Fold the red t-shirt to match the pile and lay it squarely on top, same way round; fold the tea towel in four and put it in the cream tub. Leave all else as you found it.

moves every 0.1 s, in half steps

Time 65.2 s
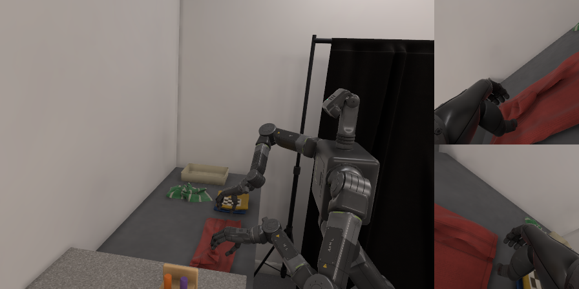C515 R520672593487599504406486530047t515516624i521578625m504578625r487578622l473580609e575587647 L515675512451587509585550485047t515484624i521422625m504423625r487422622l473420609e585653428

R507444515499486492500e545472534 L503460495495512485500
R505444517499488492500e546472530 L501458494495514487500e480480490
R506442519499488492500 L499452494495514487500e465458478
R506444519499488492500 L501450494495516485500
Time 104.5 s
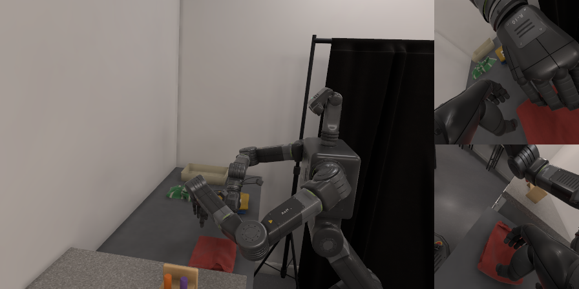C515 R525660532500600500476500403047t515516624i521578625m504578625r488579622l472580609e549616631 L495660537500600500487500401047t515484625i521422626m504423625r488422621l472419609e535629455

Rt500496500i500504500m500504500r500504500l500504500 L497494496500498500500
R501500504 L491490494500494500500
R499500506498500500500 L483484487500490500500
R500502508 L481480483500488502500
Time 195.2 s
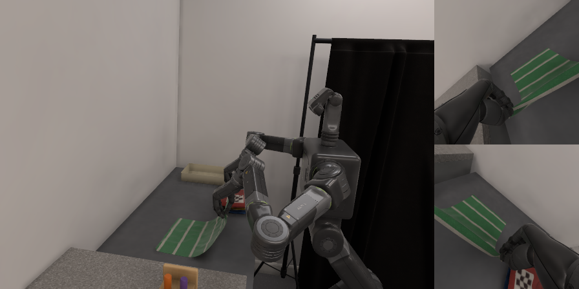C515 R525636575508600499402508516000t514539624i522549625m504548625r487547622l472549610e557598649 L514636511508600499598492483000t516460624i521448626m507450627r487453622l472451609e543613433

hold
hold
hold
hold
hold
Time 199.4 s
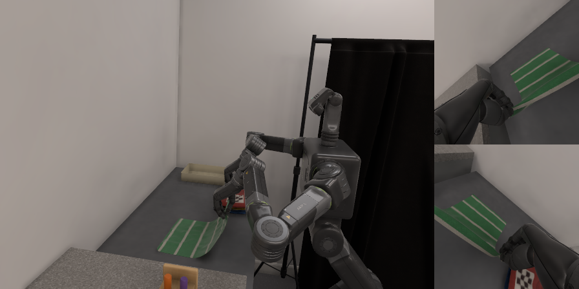C515 R526637575509600499402509516000t514539624i522549625m504548625r487547622l472549610e557598649 L515637511509600499598491484000t516460624i521448626m507450627r487453622l472451609e543614433

hold
hold
hold
hold
hold
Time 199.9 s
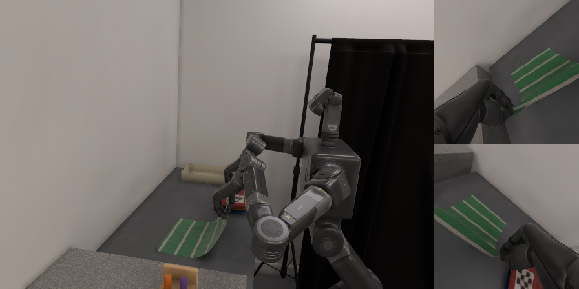C515 R526637575509600499402509516000t514539624i522549625m504548625r487547622l472549610e557598649 L515637511509600499598491484000t516460624i521448626m507450627r487453622l472451609e543614433

hold
hold
R498502502 L494502503
R495506505500502500500 L487506505500502498500
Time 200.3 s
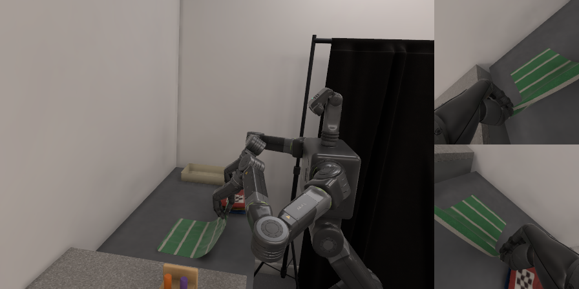C515 R526637575509600499402509516000t514539624i522549625m504548625r487547622l472549610e557598649 L514637511509600499598491483000t516460624i521448626m507450627r487453622l472451609e543614433

R489512506500504498500 L477512508497504496500
R483516507497506496500 L472516511497506496500
R481518510497506496500 L466518515499506496500
R479518510499506496500 L466516513499506496500
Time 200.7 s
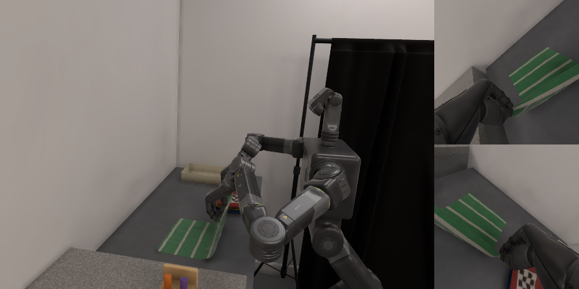C515 R522640576511599497403511520000t514539624i522549625m504548625r487547622l472549610e558601650 L509641513512599498597488480000t516460624i521448626m507450627r487453622l472451609e541615436

R479518510499506496500 L468516512500506498500
R477518508499506496500 L467516510500506498500
R475518509 L467518510500504498500
R473516509500502498500 L467516510500502498500
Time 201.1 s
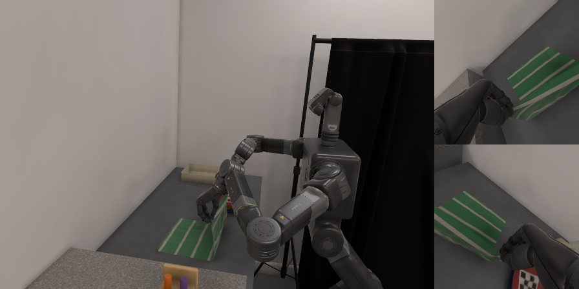C515 R516645578514599497404515523000t514539624i522549625m504548625r487547622l472549610e557603649 L500645515514599496596485476000t516460624i521448626m507450627r487453622l472451609e540617438

R471516509499500496500 L467516510500500498500
R467516510 L465516511499500496500
R465516511498500498500 L465516511499500496500
R465514511498502498500 L465514511
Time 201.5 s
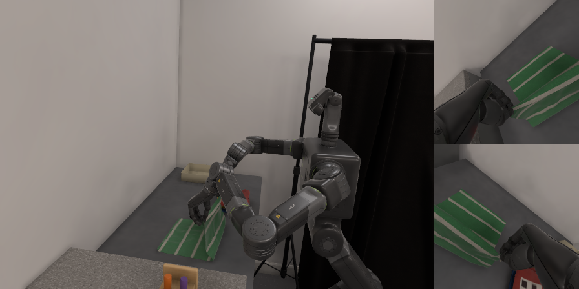C515 R509649580517598496404517523000t514539624i522549625m504548625r487547622l472549610e557604649 L493649517517598496595482476000t516460624i521448626m507450627r487453622l472451609e537618442

R463516511499500496500e495500493 L467514510500500498500
R463516511499500496500 L467516510499500496500
R465518511 L467518510
R467520510500500498500 L467518508498500498500
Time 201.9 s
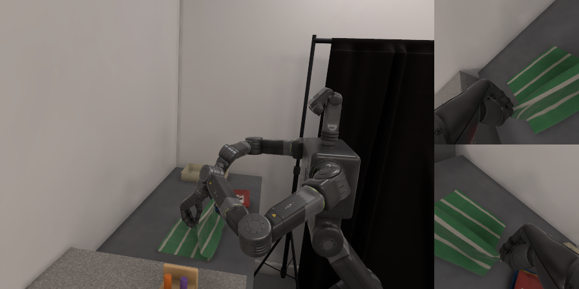C515 R501653582519598495405520523000t514539624i522549625m504548625r487547622l472549610e556605647 L486653519520598496595480476000t516460624i521448626m507450627r487453622l472451609e535619446

R469520510500500498500 L469518510498500498500
R469520508500500498500 L471520508500500498500
R471522509500500498500 L471524508500500498500
R471524508 L471524508
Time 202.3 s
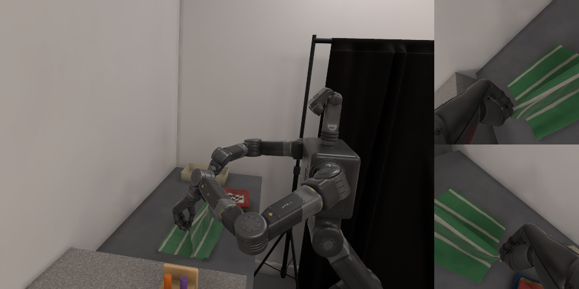C515 R495658583522597495405522523000t514539624i522549625m504548625r487547622l472549610e555607645 L479658521522597495594478476000t516460624i521448626m507450627r487453622l472451609e533621451

R473524507498500498500 L471524509500500498500
R473526507 L473524509
R473526509500500498500 L473526509500500498500
R473526507 L473526507
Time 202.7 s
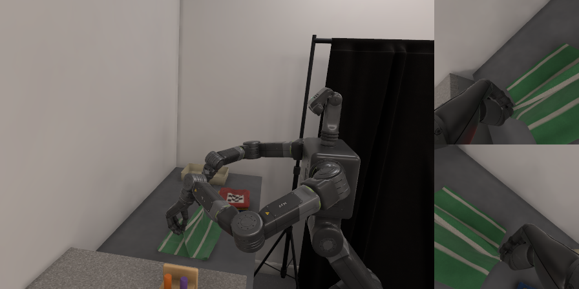C515 R488664585524597494406524523000t514539624i522549625m504548625r487547622l472549610e554610642 L473664522524597494594476476000t516460624i521448626m507450627r487453622l472451609e531622456

R473526507500500498500 L475528507500500498500
R475528507 L475528507
R475528509500500498500 L475528507e490500524
R475528509 L475526507498500500500
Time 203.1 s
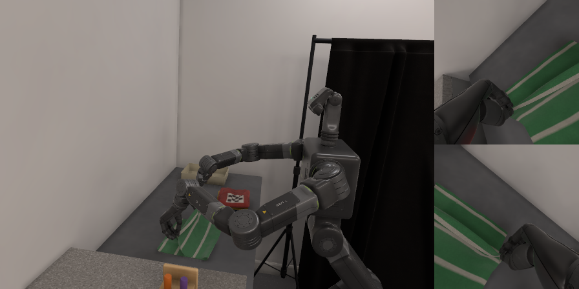C515 R482670586525597494406526523000t514539624i522549625m504548625r487547622l472549610e552612639 L467670524525597494594474476000t516460624i521448626m507450627r487453622l472451609e530623460

R477528506 L475526507
R479528506e491506483 L477528508
R477528508 L477528508
R477528506 L477528506
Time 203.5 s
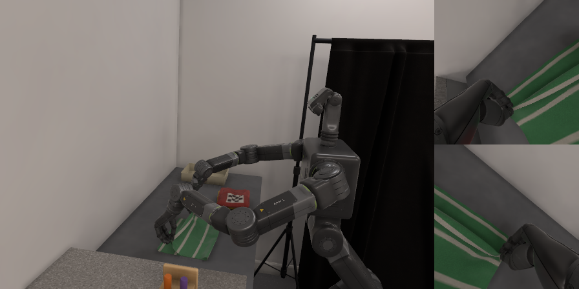C515 R477676588525597494406526523000t514539624i522549625m504548625r487547622l472549610e550614635 L461676525525597493594474476000t516460624i521448626m507450627r487453622l472451609e528624466

R479530506 L477530506
R479530506 L479530506
R483526507 L481526506
R487522505 L485522505
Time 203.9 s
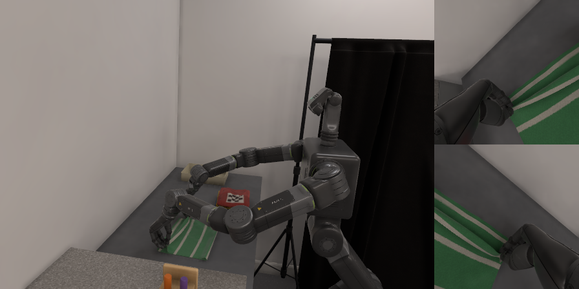C515 R473683589525597494406526523000t514539624i522549625m504548625r487547622l472549610e549617631 L456683526525597493594474476000t516460624i521448626m507450627r487453622l472451609e528625472

R491516504 L491516504
R493510503 L494510503
L496502501
hold
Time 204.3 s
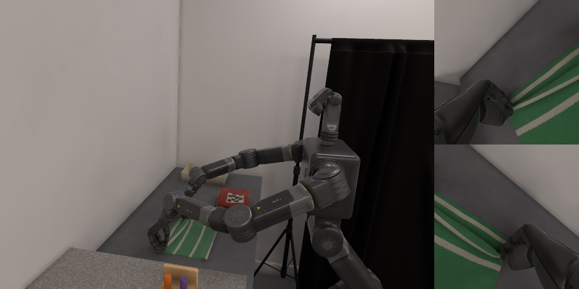C515 R471685589525597494406526523000t514539624i522549625m504548625r487547622l472549610e549618629 L455685527525597493594474476000t516460624i521448626m507450627r487453622l472451609e527626474

R502498500
hold
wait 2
R504498499501500506500t505532484i497482492m500493496r500503500l500502500 L504498499503500506500t503471485i498517492m498510494r500498500l500498500
R504496499502500510500t502512494i499499498m500506499r499511501l498510501 L504496499504500509500t500490495i499501498m498497498r500492500l498490501
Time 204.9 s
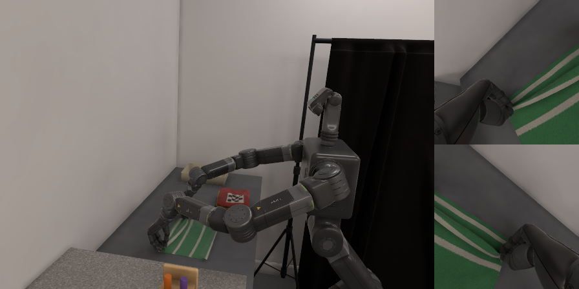C515 R471685589525597494406525523000t514539624i522549625m504548625r487547622l472549610e549618630 L455685527525597494594475476000t516460624i521448626m507450627r487453622l472450609e528626474

R504496499505500513500t501487500i500516501m500519500r499520501l499522501 L504496499503498514500t499514500i500484500m498482499r498473502l499478501
R504496499505500513500t501478501i500524500m500524502r500522500l500522500 L504496501503500514500t499523501i500480500m499477501r499472501l500477500
R504496499503500514500t501475501i499524499m501518500r501514499l502517499 L506498499505500513500t499525502i500482500m499482500r501482499
R504496499503500514500t500487500i499513499m500511499r501509499l501509499 L504496497505500513500t500513501i500489500m500489500l502492499
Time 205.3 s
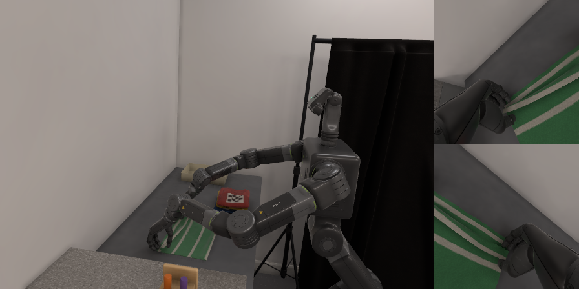C515 R471685589514599497404515523035t515521625i521571626m504571626r487570622l471573610e551619633 L455685527514599496596485476033t515478624i521429626m504430626r487425623l471426610e530629469

R504496501503502514500t500497500m500504499r500506499l501504499 L504496499505500513500t500504500m500495499l501496499
R504496499503500514500t500501500r500504500 L504496499503500514500
R504496499505500513500e506498509 L504496501503500514500t500499500
R506496499505500513500 L504496499504500511500
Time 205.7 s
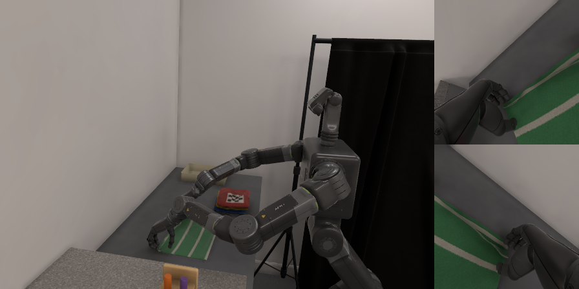C515 R471684589505600499403505524042t515518624i521576625m504575625r487575622l472577609e552619635 L455684527504600499597495476042t515482624i521425626m504425625r488425622l472423609e532631465

R504496499503500514500 L504496499505500513500
R504498499502500512500 L504496499505500513500
R504498499504500511500 L506498499503500514500
R504496501504500511500 L504496499502500512500e508502486
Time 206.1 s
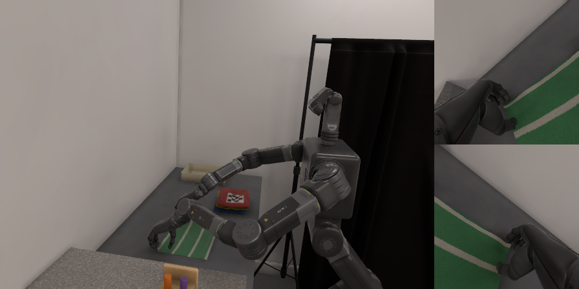C515 R471684589495600501403495524042t515518624i521576625m504575625r487576622l472577609e554620637 L455684527495600501597505476041t515481624i521425626m504425625r488425622l472422609e535633461

R504496499502500510500 L502496502501500508500
L502498500
hold
hold
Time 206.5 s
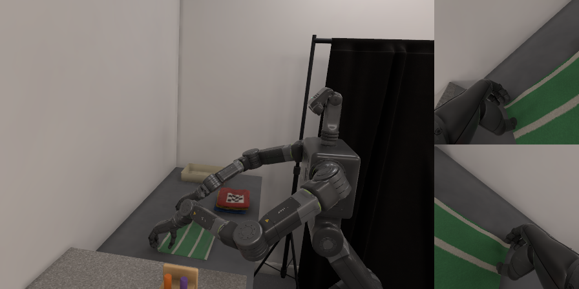C515 R471684589491600502403491524042t515518624i521576625m504575625r487576622l472577609e555621638 L455684527492600502597509476041t515481624i521425626m504425625r488425622l472422609e535633460

hold
hold
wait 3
R496480501500498498500t500498500i500501500m500502500r500502500l500503500 L500480500500504500500t500502500i500498500m500498500r500498500l500498500
R490462502499494496500 L496462501500508498500
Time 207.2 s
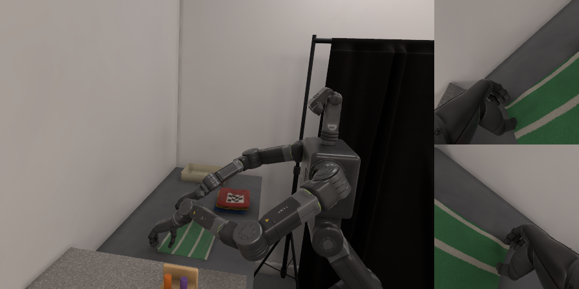C515 R471681589492600502403492523043t515518624i521576625m504576625r487576622l472579609e555620638 L455682527492600502596508474043t515482624i521424626m504424625r488424622l472421609e535632460

R488450502499488496500l500502500 L494448499499514496500
R493450503499484494500 L495448497499518494500
R502456498499478496500 L499456494499522496500
R511468492500474498500e503474518 L502468491498526498500
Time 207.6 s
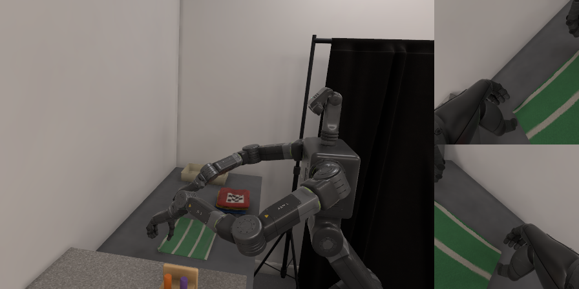C515 R470673589495600500401495510045t515517624i521577625m504577625r487577622l472580609e554615640 L454673526495600502592505461045t515483624i521423626m504423625r488423622l472421609e533627458

R523478483500472498500 L508476488498528498500
R532480476500472498500 L512480486500528498500
R539482470502474498500 L513482483500528498500
R546482463502472498500 L515482483500528498500
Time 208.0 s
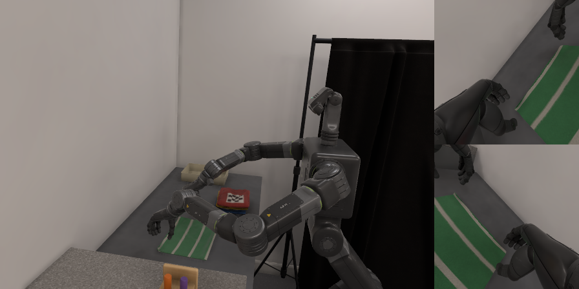C515 R476669583496600500401496490045t515517624i521577625m504577625r487577622l472580609e556612644 L456669523497600502582504443045t515483624i521423626m504423625r488423622l472421609e533623453

R549484458500472498500 L517484481498528498500
R554488453500472498500 L519486480498528498500
R556488449500472498500 L519488480500528498500
R557490447500472498500e498492502 L521490480500528498500
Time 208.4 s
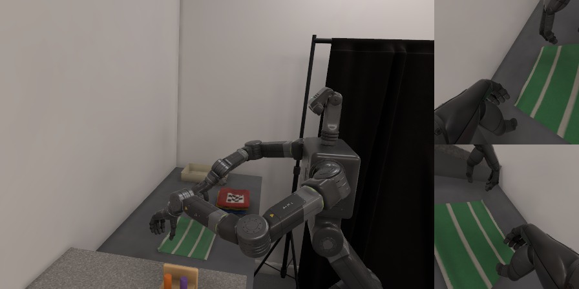C515 R488667573498600500405498470045t515517624i521577625m504577625r487577622l472580609e557611646 L460667519498600502569502428045t515483624i521423626m504423625r488423622l472421609e535621449

R555490445500472498500e496490499 L521492480500528498500
R552490443500472498500 L519492484500528498500
R550492444500472498500 L518492486498528498500
R545496447500472498500 L516496489498526498500
